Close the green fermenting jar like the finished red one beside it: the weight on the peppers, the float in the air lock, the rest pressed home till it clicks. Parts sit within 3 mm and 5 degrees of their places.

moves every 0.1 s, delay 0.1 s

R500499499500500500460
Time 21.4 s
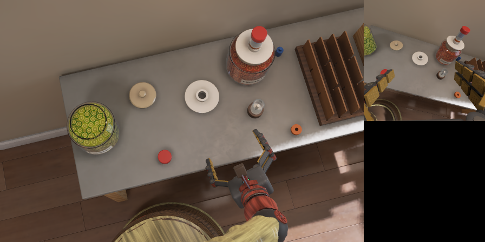C576 R537794307482563575587475542132e490669227

R493501505500500500460
R484505513500499501460
R473511521499499501500
R467516527499499502460
R463520530498498503460
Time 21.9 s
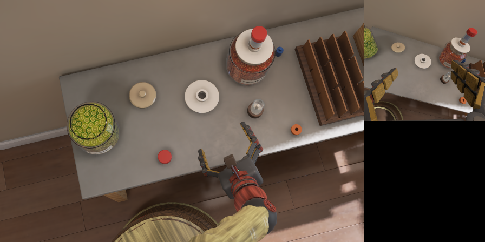C576 R529798314481564574587476543116e491670228

R463522531498498503460
R463522530498498503460
R463523529498498504460
R463523529497498504460
R464525529496498503460
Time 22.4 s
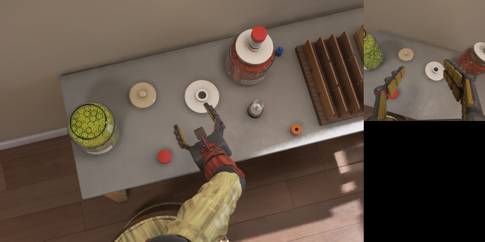C576 R510811331474567570587484547088e497674238

R464525529494498501462
R465526528492498500500
R465527528490498499500
R465528527489498499500
R466529527489498498500
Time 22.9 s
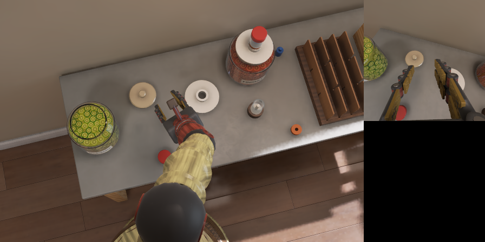C576 R491826347471576558585492552046e498680258

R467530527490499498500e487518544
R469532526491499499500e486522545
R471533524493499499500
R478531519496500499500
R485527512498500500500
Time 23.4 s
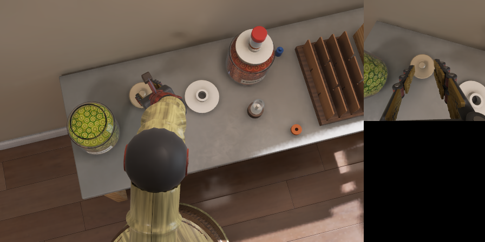C576 R475843361472586543583499555047e492689282

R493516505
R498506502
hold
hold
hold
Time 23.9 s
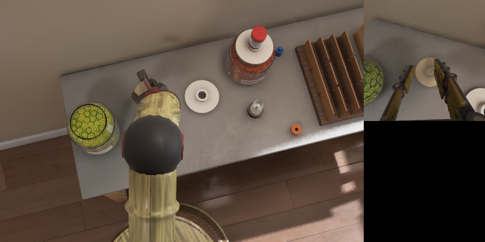C576 R472850364472586542583500555047e490696289

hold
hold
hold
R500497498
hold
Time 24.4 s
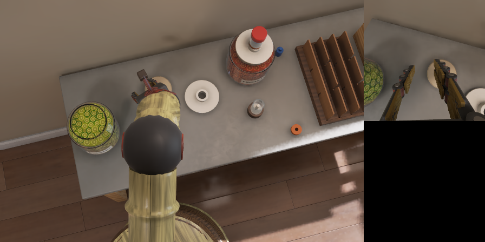C576 R472850364472586542584500555047e490696289

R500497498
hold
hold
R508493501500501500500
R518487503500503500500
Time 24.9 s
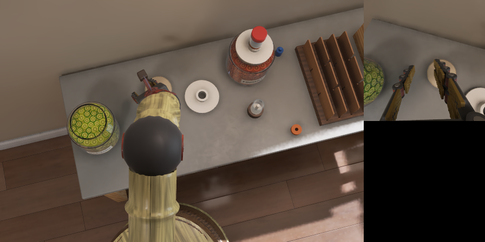C576 R473850364472586542584500555047e490695289

R528488505500505500500
R532495506500506500500
R523505506500505500500
R509512505500503500500
R500510502
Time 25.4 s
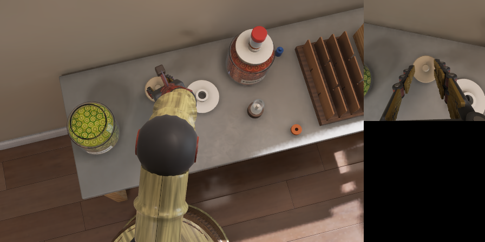C576 R485848367475586544588501548047e496694289

hold
R500498498
hold
hold
hold
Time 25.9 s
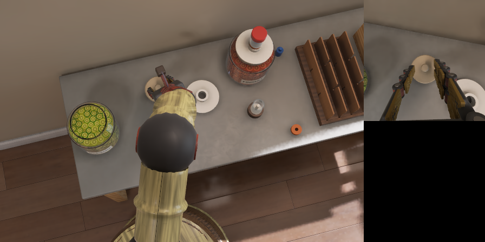C576 R485850367476586545588500547047e497696290

R498507502
R497515504
R497519504
R497516504501500500486
R498512502
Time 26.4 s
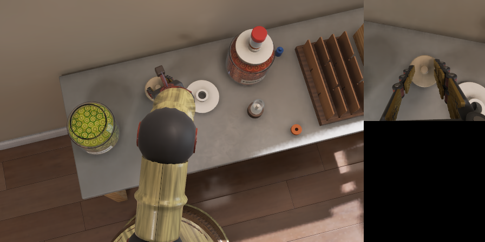C576 R485857370476586544588501547047e496701294

R498508501
hold
hold
R499500499500500500465
hold
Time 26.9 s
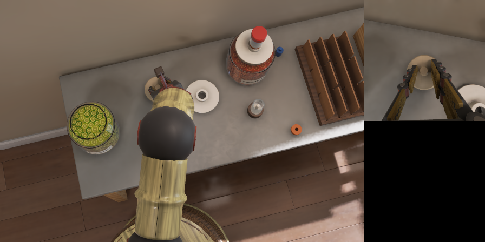C576 R484860370476586545588500547032e496705296

hold
hold
hold
hold
hold
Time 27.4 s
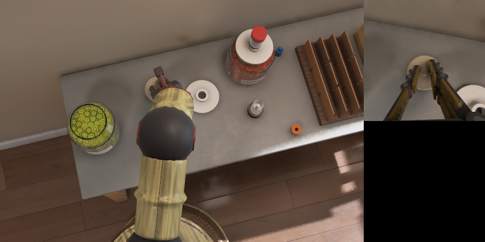C576 R484860371476586545588500547023e496705296

hold
hold
hold
R500485498
R498470496500499500500
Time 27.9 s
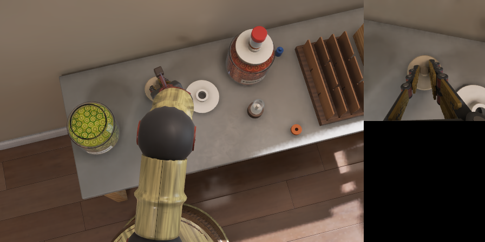C576 R484860370476586545588500547023e496705296

R493454494500497500500
R488447488500495500500
R483445485500493500500
R479448483500492500500
R475451481500492500500
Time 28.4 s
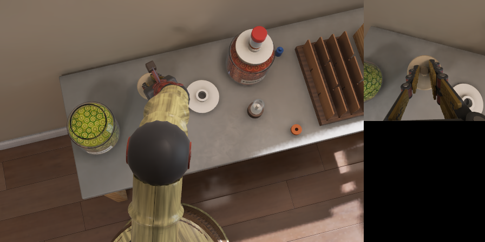C576 R478836366473586543584499554023e493688284

R473453479500491501500
R471455476499491501500
R469459474499491500500
R466462472500491500500
R463465471500491501500
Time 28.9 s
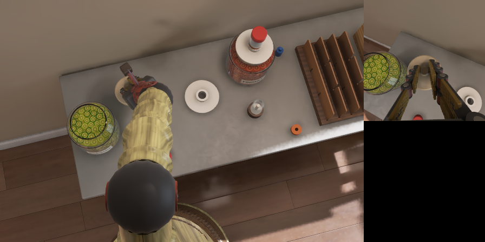C576 R463814355467586539575499566023e488673265

R461471469500491501500
R459478467500491501500
R457489466499492501500
R458499467499493501500
R468511474500494501500
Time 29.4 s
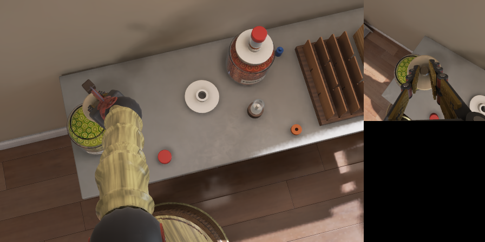C576 R442804339462586533565500576023e484667247

R480519483500496501500
R491518492
R498512497
R501504499
R502500499
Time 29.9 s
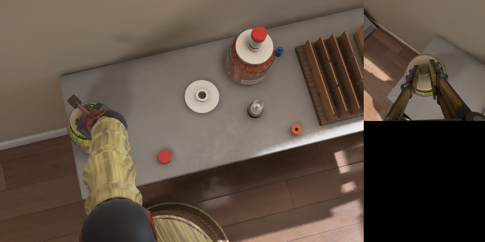C576 R434813333460586531562500579023e481669250

hold
R501499499
hold
hold
hold
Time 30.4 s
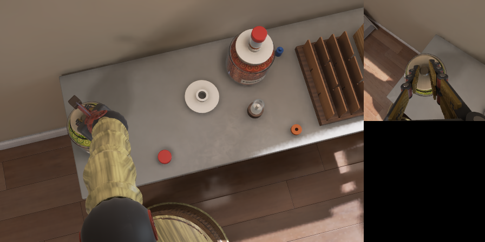C576 R434813333460586531562500579023e481669251

hold
hold
R502498499
hold
hold
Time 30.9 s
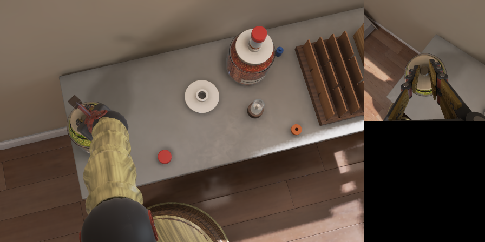C576 R434813333460586531562500579023e481669251

hold
R501505500
R501513500e495506517
R501519500501499500500
R501519501
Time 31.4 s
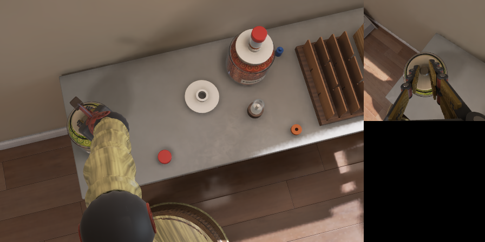C576 R434817333460586531562500579023e480670254

R502520499
R501518498
R501513498
R501506499
R501501499
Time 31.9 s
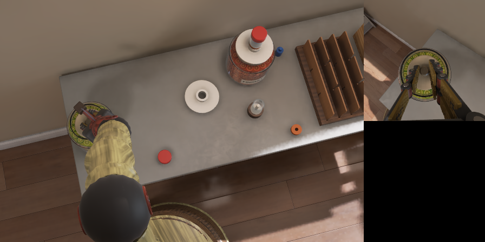C576 R434827333460586532561499579023e478676260

hold
hold
R501499499500500501510
R501499499500500501508
hold
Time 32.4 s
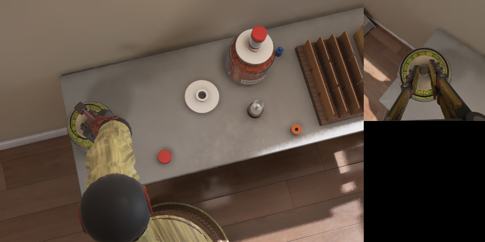C576 R435827333459586532561500579023e478677261

hold
hold
hold
hold
hold
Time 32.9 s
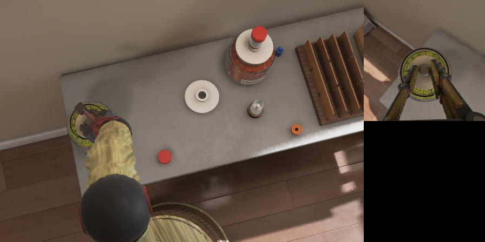C576 R435827333459586532561500579031e478677261

hold
hold
R501489500
R502478500500501500533
R508470501500502500500
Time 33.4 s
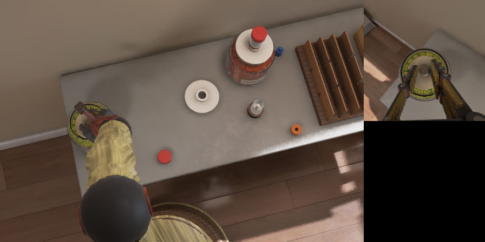C576 R435825333459586532561500579031e478676260

R518470502501503501500
R534478506502505503500
R548489509504507505500
R555499511506509506500
R556504512507510507500
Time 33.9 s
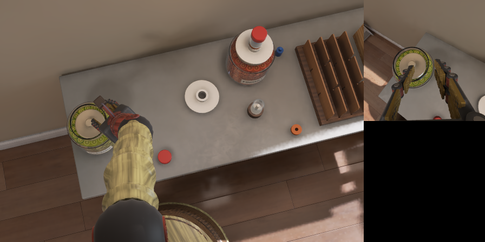C576 R450814336458582539568500573053e485671251

R555508511508511507500
R555510512508512507500
R554512512508513506500
R554513513507514504500
R554514512505514502500e520515518
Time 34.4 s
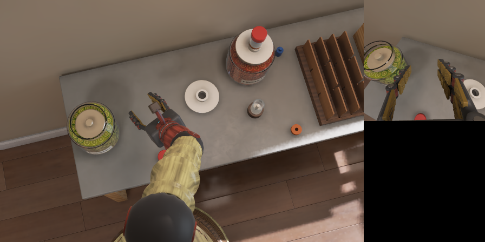C576 R479820342458570558581501558064e495678254

R554516512503514501500
R552519513501514500500
R551522514499513499500
R548525515499512498500
R545528516499511498500
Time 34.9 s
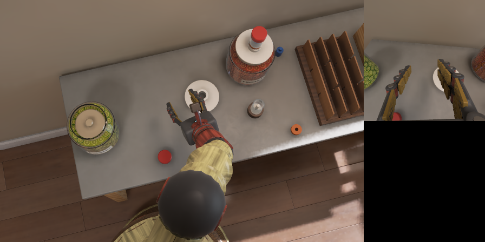C576 R506830349471567568592501538064e507686264

R539533517499510498500
R531537518499509499500
R518534515500507499500
R506526511500505499500
R500514505
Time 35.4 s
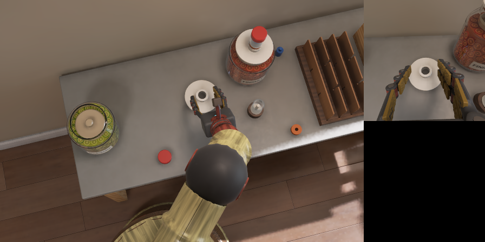C576 R522848357481569570597501525064e518701277

R499505501
hold
hold
hold
hold
